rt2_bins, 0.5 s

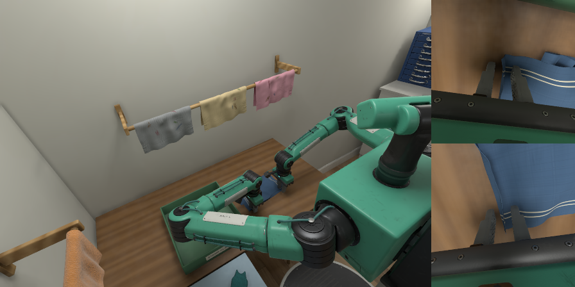R 469 -30 796, 1 0 -100, 100 -2 1, 24. L 455 171 795, 1 -1 -100, 100 -2 1, 25. Base. Camera -103 559 1730, 74 -32 -60, -48 -87 -13

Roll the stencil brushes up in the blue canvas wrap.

0 128 128 127 128 128 128 199 128 128 127 128 128 128 197 128 128 128
